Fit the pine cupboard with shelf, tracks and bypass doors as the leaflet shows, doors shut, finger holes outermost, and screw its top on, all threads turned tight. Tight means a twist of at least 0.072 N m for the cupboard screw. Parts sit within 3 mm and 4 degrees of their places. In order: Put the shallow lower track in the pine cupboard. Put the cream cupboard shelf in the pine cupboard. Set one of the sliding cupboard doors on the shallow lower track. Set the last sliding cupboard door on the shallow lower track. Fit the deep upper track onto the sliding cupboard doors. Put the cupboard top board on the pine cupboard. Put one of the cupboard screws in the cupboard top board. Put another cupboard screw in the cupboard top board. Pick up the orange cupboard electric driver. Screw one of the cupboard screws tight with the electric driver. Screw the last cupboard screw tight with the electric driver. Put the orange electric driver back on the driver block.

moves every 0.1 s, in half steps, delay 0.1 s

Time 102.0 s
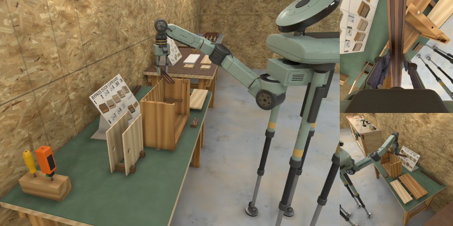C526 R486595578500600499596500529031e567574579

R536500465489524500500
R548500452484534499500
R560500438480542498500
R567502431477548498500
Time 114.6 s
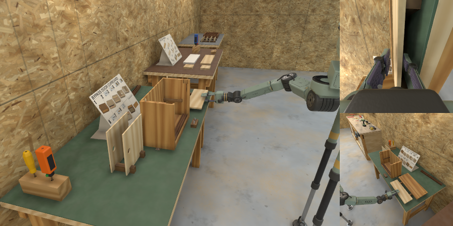C526 R560673660405512528512599497032e687624599

hold
R500498500500500500467
hold
hold
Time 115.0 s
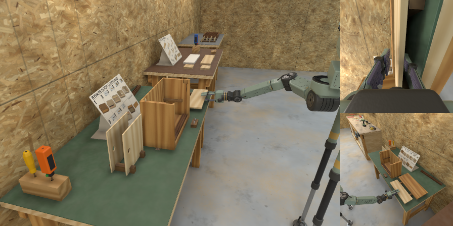C526 R560672660405512528512599497031e687623600

hold
hold
hold
hold
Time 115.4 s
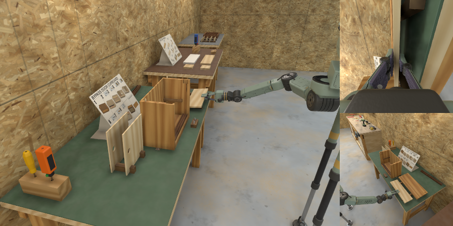C526 R560672660405512528512599497012e687623600

hold
hold
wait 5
R507484496
R515466490
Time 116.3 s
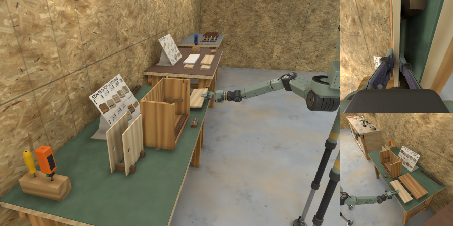C526 R560672660405512528512599497012e687623600

R527448474500500503500
R534442455500500506500
R526454448
R517474450499498504500
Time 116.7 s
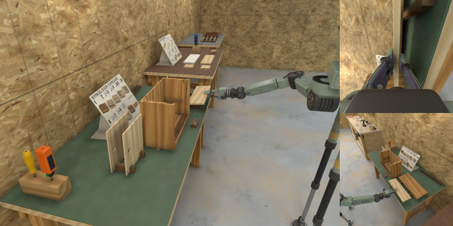C526 R565664656405513529512599496012e699621598

R512486451497498506500
R513486454499500507500e545566479
R511482447e535526486
R510478430500498506500e523452499
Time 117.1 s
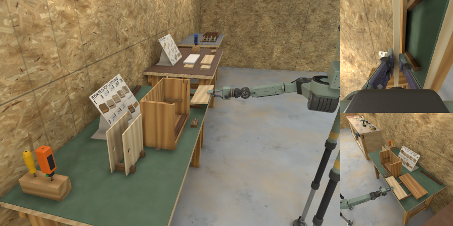C526 R569658644405510529509599495012e710632594

R511476418500498506500e513416504
R508478406497498506500
R502478395496500507500
R489474389496500504500
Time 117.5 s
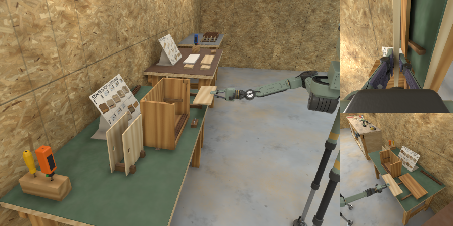C526 R572654627404507528505600494012e713617594

R478474386496498504500
R466474384496496504500
R461474390496498504500
R455472387496498504500
